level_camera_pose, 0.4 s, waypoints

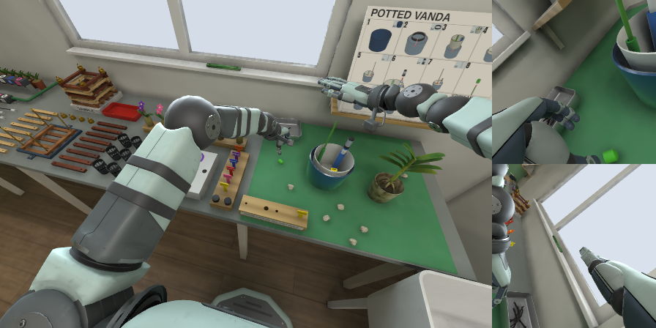R 261 359 502, -26 89 38, -50 -46 73, 25, tips 46 87 63, 23 122 80, 4 127 88, -15 121 82. L 140 554 522, 17 98 -8, -50 2 -87, 48, tips 13 -11 104, 20 -72 105, 5 -71 105, -8 -34 56. Base. Head 15 51. Camera 1445, 0 78 62, 100 0 0
R565590375474589538450454573025t500500500i500500500m500500500r500500500 L535638381517598492450502413048t500500500i500500500m500500500r500500500 B500500500 E500500

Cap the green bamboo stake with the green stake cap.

R565590375474589538449454573025m500503496 L535641380504600497429500429032t500494500i500512500m500510500
